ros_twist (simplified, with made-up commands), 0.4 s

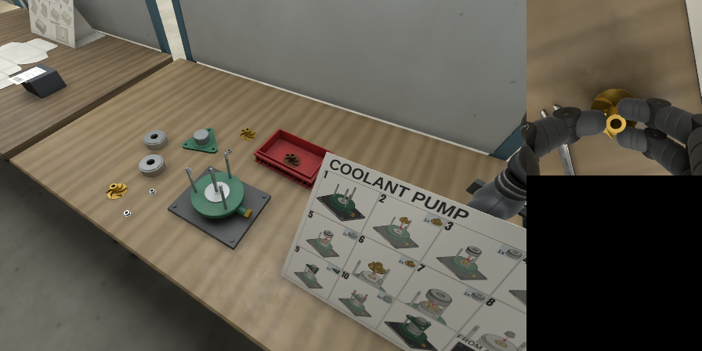R 14 -1116 30, 1 0 -100, -14 99 0, 9, tips 0 -18 159, 15 12 161, -15 13 160. Base. Camera -16 -589 590, 56 -29 -77, -48 -88 -2

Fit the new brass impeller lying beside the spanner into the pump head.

twist: {linear: {x: -0.001, y: 0.002, z: 0.042}, angular: {x: 0.00, y: 0.00, z: 0.00}}
gripper: {position: 0.000}
thumb: {thumb_x: 0.000, thumb_y: 0.003, thumb_z: -0.002}
index: {index_x: 0.000, index_y: 0.000, index_z: 0.000}
middle: {middle_x: 0.000, middle_y: -0.002, middle_z: -0.003}
cmd_vel: {linear: {x: 0.000, y: 0.000}, angular: {z: 0.000}}
